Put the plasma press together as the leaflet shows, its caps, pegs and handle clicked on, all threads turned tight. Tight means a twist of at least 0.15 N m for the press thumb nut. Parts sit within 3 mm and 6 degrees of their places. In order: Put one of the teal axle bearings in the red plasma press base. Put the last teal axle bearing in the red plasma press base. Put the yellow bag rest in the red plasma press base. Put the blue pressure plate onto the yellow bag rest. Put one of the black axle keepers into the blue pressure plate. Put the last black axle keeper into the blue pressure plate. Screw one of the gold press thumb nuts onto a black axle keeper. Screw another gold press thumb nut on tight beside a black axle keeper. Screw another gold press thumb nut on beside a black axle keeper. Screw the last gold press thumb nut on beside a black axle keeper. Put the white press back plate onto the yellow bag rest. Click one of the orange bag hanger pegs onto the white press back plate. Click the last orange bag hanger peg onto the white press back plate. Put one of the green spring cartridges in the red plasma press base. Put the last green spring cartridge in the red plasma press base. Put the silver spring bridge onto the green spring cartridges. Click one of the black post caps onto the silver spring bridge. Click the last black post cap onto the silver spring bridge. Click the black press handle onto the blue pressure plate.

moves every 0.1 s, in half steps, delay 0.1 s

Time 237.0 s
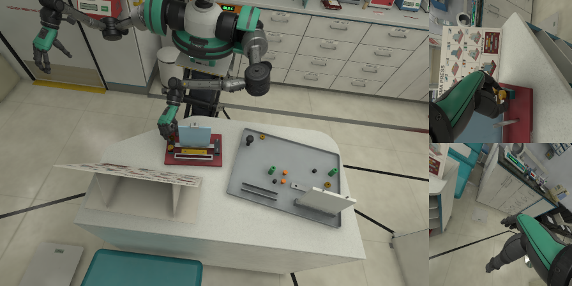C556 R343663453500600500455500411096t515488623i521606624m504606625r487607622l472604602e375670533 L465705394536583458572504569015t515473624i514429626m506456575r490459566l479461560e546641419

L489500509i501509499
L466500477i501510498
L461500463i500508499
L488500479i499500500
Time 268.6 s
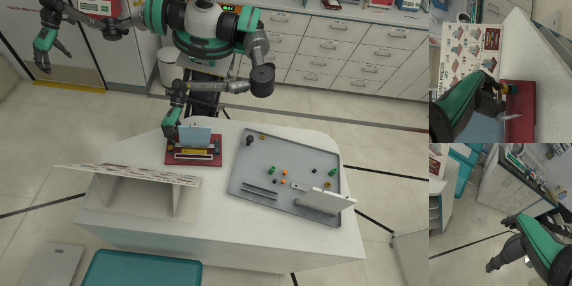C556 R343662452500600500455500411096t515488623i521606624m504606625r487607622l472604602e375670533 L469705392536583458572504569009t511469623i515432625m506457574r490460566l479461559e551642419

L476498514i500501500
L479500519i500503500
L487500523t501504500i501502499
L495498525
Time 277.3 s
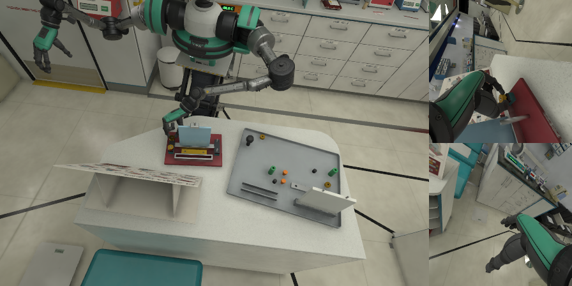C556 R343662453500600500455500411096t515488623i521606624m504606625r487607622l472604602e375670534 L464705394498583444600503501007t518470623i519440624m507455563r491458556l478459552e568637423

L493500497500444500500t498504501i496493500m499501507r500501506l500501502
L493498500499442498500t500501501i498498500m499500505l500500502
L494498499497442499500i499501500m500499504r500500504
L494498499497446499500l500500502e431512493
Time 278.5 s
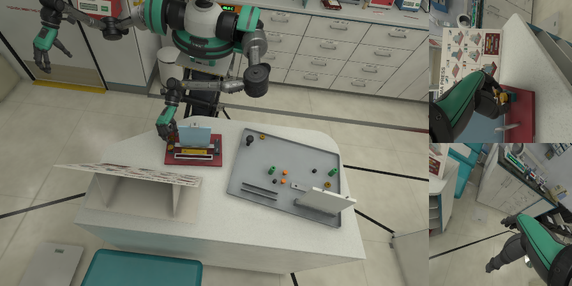C556 R343662453500600500455500411096t515488623i521606624m504606625r487607622l472604602e375670534 L464705393537583457572504569018t515476625i515430625m507456574r490460566l479461559e546643419

L519500482503500501500t501486497i502512497m500500498r500500498l500500499
L528500498t500499500i500501500m499500500r499500500l500500501
L528500517t501493498i501506499m500500499r500500499l500500499
L508500516t501486496i501514496m500500497r500500497l500500498
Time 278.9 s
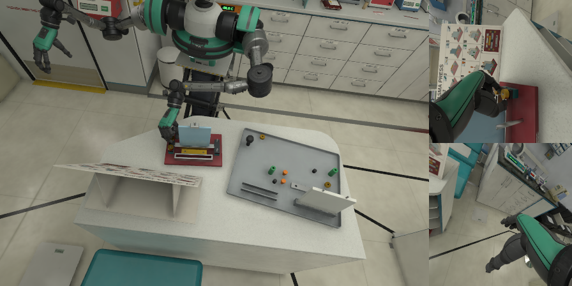C556 R343662453500600500455500411096t515488623i521606624m504606625r487607622l472604602e375670534 L467705391536583458572503569006t516467623i516436624m506456573r490460565l479461559e550643420

L488500508t501484495i502519494l501500497
L479500509t501491497i503518495m500500497r500500497l501499497
L477500520t499517504i500498501m500501503r500500502l500500502
L476500528500502500500t500520505i500496502r500499503l500500502
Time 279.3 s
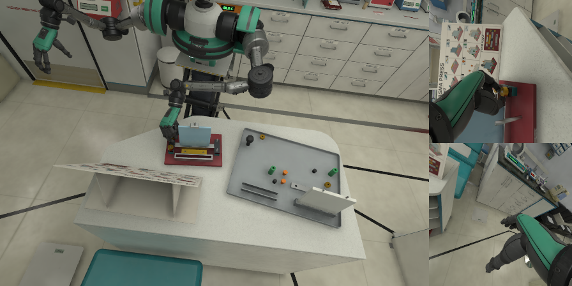C556 R343663453500600500455500411096t515488623i521606624m504606625r487607622l472604602e375670533 L468705391537583458572503570000t516458620i515436624m507457570r490460563l479461557e550644419

L479500533t500519504i500497501l500501502e476496499
L487498531t500505501m500499502r500500502l500500502
L493498519t500498500i501506499
L478500488t500495499i501507498
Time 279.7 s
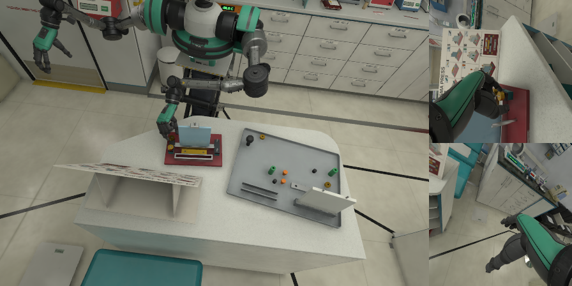C556 R342663453500600500455500411096t515488623i521606624m504606625r487607622l472604602e375670534 L463705397537583458572503569020t515478625i515428627m507457574r490459565l479461559e546643419

L459500460i500505499
L474500469i500501500
L503498491
L519498492t500494499i500499500
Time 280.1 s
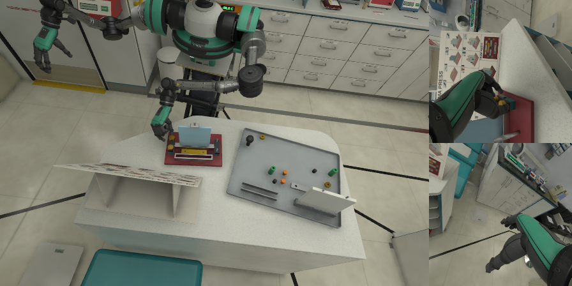C556 R343662453500600500455500411096t515488623i521606624m504606625r487607622l472604602e375670534 L458705393537583458572503569017t515478625i515434625m507457574r490460566l479461560e541644420

L523500487t499494499
L521500481
L518502473t494496500
L512502468t491495499
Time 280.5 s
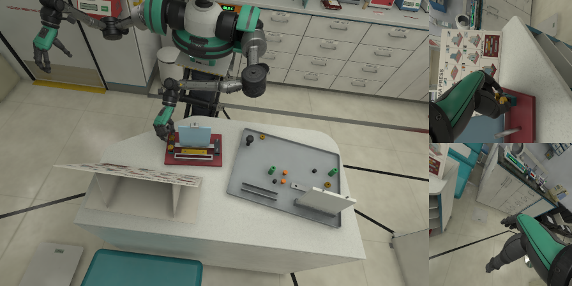C556 R343662454500600500455500411096t515488623i521606624m504606625r487607622l472604602e375670534 L461705392537583458572503569015t520475624i515433625m507456574r490460566l479461560e544644419

L512502468t489493499
L534504494t488490498e529492500
L554504517t487488498e546490501
L531504521t493492498
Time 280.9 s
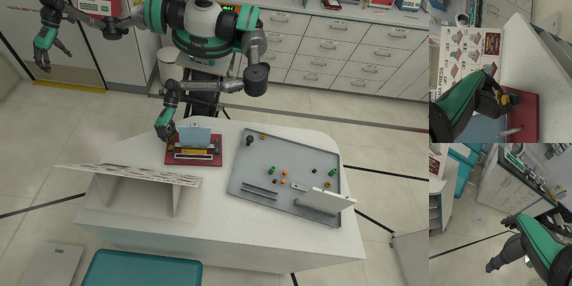C556 R342663454500600500455500411096t515488623i521606624m504606625r487607622l472604602e375670534 L465704390537583458572503570016t516476625i515433625m507456574r490460566l479461560e547643420

L497500509t501501500
L478498510t503504501
L476498514t504504501i500502500
L480500521
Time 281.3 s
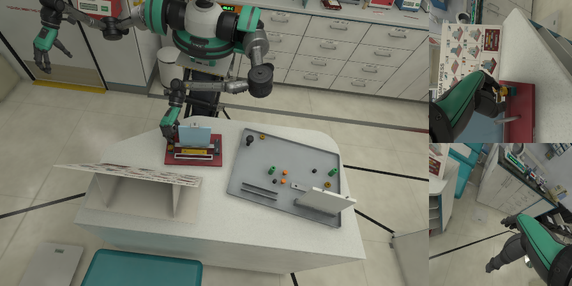C556 R343662453500600500455500411096t515488623i521606624m504606625r487607622l472604602e375670533 L467705392537583458572503569012t513471624i515431626m507456575r490460566l479461560e549643419

L487500523t501504500i501502499
L497498524
L500498522
L492498506i500505499
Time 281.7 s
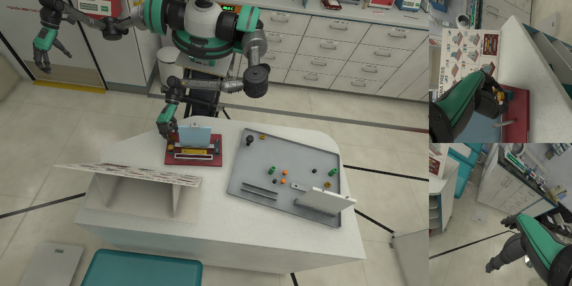C556 R343663453500600500455500411096t515488623i521606624m504606625r487607622l472604602e375670534 L464705397537583458572503569018t515475624i515428626m507456575r490460566l479461560e546644419

L484500487
L490500478i500501500
L503500479i500499500
L511498483
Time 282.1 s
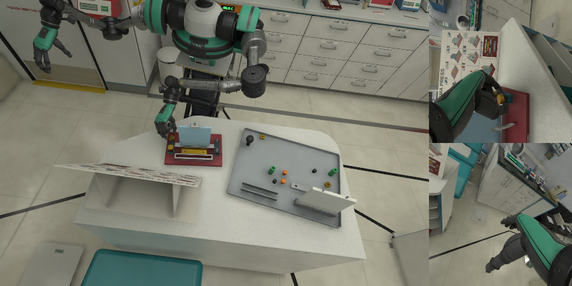C556 R343662453500600500455500411096t515488623i521606624m504606625r487607622l472604602e375670534 L462705395537583458572503569017t515476624i515432625m507456574r490460566l479461560e544644420

L509496489i500499500
L506498494
hold
hold
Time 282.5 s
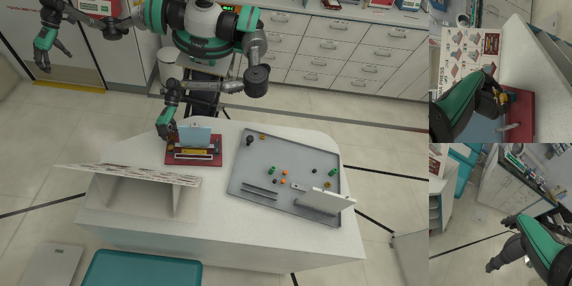C556 R343662453500600500455500411096t515488623i521606624m504606625r487607622l472604602e375670534 L463705393537583458572503569017t515476624i515431625m507456574r490460566l479461560e546644420

hold
L503498501
L504498499t500498500i500501500
Lt500496500i500507500
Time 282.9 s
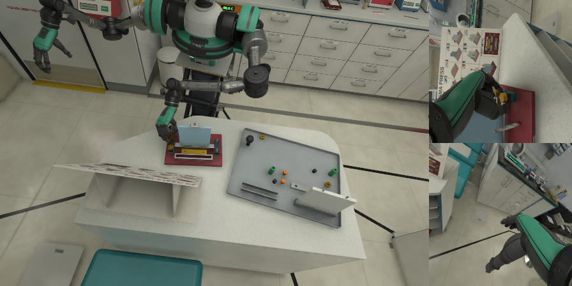C556 R343662453500600500455500411096t515488623i521606624m504606625r487607622l472604602e375670534 L464705392537583458572503569017t515476624i515431625m507456574r490460566l479461560e546644420

Li500506500
L500502500t500497500
L500502500500502500500t500497500i500499500
L502500503500512500500t500497500e516490499
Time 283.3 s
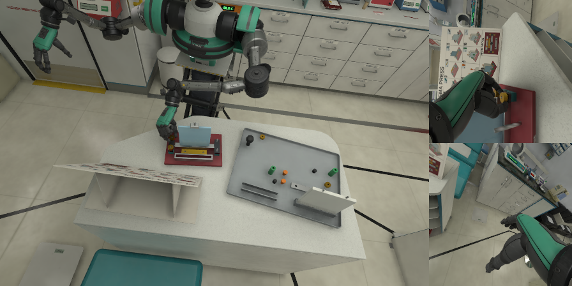C556 R343662453500600500455500411096t515488623i521606624m504606625r487607622l472604602e375670534 L464705392537583458572503569011t515472624i515436625m507456574r490460566l479461560e547644420

L502498503500526500500t501491498i501510497m500500499r500500499l500500499
L504498502500534500500t502480493i503523492m500500497r500500497l501500497
L504500502501536502500t503471488i505530487
L504500502501536502500m500500497r500500497l501500497
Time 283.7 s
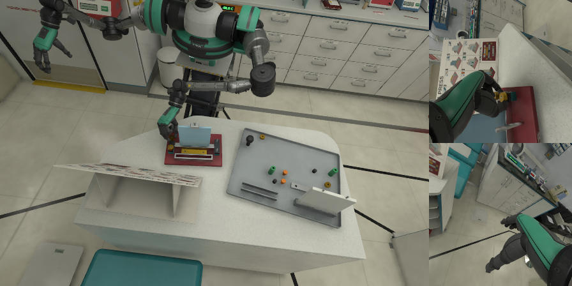C556 R343662453500600500455500411096t515488623i521606624m504606625r487607622l472604602e375670534 L464705392528583451585503553007t516469624i515437625m507456572r490460564l479461558e552642420

L504498502500536500500t502472488i506530486m500500497r500500497l501500497
L502500503500538500500t500473489m500500497r500500497e540484507
L502500503501538502500t498474489i506532486m500500497r500500497l500500498
L502500503501538502500
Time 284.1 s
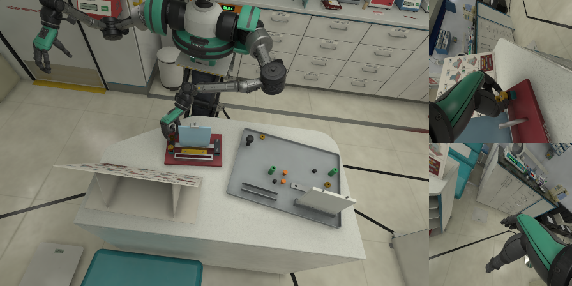C556 R343662453500600500455500411096t515488623i521606624m504606625r487607622l472604602e375670534 L465705392514583445596503529006t520467623i515436625m507456569r491460561l480461555e562640421

L502502503500538500500t496475490i506532486m500500497r500499497l500500498
L499502503500534500500t494477491i506531486m500500497l500499498
L499502503501530502500t492480493i506531487m500500497
L498500508501520502500t494481493i505529488m500500497r499499499l500499499
